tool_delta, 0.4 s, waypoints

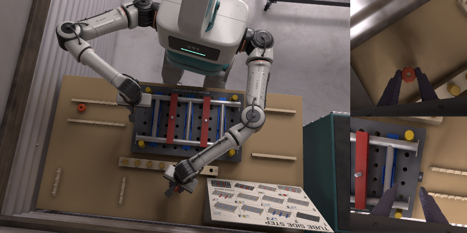R -161 1160 319, 0 100 0, -99 0 10, 55. L -3 1247 -8, -13 96 -23, -87 0 50, 35. Base. Camera 2110, -1 97 24, 100 1 0

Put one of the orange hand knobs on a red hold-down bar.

R500500500 L369514405506500477465 B500500500
